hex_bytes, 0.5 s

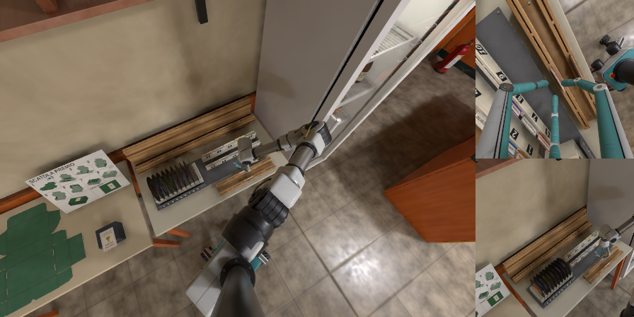R 36 1178 500, 0 100 0, -52 1 -86, 32, tips 0 -22 199, 20 11 199, -19 11 199. Base. Head -49 64. Camera 1269, 0 90 43, 100 0 0

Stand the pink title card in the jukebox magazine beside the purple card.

817810836800800800D09800800800800800800800800800800800800800800
